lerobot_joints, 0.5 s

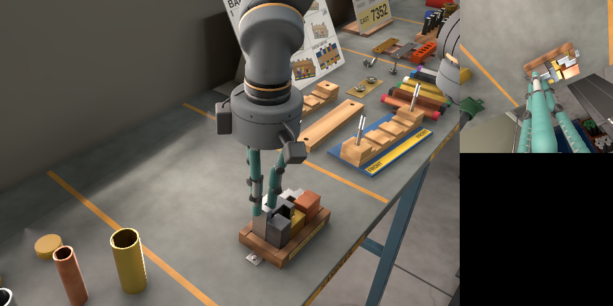R joints 9 -44 29 123 -8 33 26, 467 158 96, 0 0 -100, 2 -100 0, 19. Torso joints 819. Base. Camera 275 632 567, 38 -71 -59, -88 -47 0
{"j1.pos": 8.6, "j2.pos": -44.4, "j3.pos": 29.0, "j4.pos": 122.8, "j5.pos": -8.3, "j6.pos": 32.9, "j7.pos": 26.1, "grip.pos": 15, "t1.pos": 819.0, "forward.pos": 0.0, "left.pos": 0.0, "turn_left.pos": 0.0}

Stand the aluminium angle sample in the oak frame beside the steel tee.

{"j1.pos": 8.7, "j2.pos": -44.6, "j3.pos": 30.2, "j4.pos": 123.2, "j5.pos": -7.9, "j6.pos": 30.9, "j7.pos": 27.0, "grip.pos": 0, "t1.pos": 819.0, "forward.pos": 0.1, "left.pos": -0.1, "turn_left.pos": 0.0}
